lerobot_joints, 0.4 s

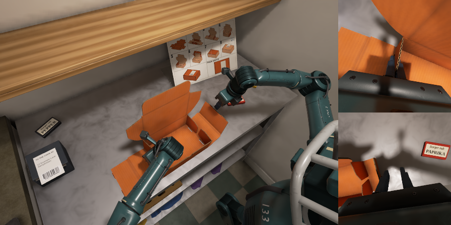R joints 111 53 -91 110 94 -95 64, 461 -230 110, 26 -5 -96, -12 -99 1, 30. L joints 92 35 -89 110 63 -86 78, 519 117 18, 50 4 -86, 6 -100 -1, 3. Torso joints 259. Base. Camera 218 325 751, 44 -44 -79, -67 -74 4
{"right_j1.pos": 111.4, "right_j2.pos": 52.6, "right_j3.pos": -90.8, "right_j4.pos": 110.2, "right_j5.pos": 93.6, "right_j6.pos": -94.8, "right_j7.pos": 64.2, "right_grip.pos": 27, "left_j1.pos": 92.3, "left_j2.pos": 35.5, "left_j3.pos": -88.5, "left_j4.pos": 109.6, "left_j5.pos": 63.0, "left_j6.pos": -85.8, "left_j7.pos": 78.0, "left_grip.pos": 2, "t1.pos": 259.4, "forward.pos": 0.0, "left.pos": 0.0, "turn_left.pos": 0.0}

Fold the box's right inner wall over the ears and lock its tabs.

{"right_j1.pos": 110.9, "right_j2.pos": 52.9, "right_j3.pos": -91.0, "right_j4.pos": 110.4, "right_j5.pos": 93.1, "right_j6.pos": -94.4, "right_j7.pos": 64.1, "right_grip.pos": 27, "left_j1.pos": 91.4, "left_j2.pos": 35.4, "left_j3.pos": -89.4, "left_j4.pos": 110.1, "left_j5.pos": 61.5, "left_j6.pos": -85.0, "left_j7.pos": 78.8, "left_grip.pos": 3, "t1.pos": 258.8, "forward.pos": -0.1, "left.pos": -0.1, "turn_left.pos": 0.0}
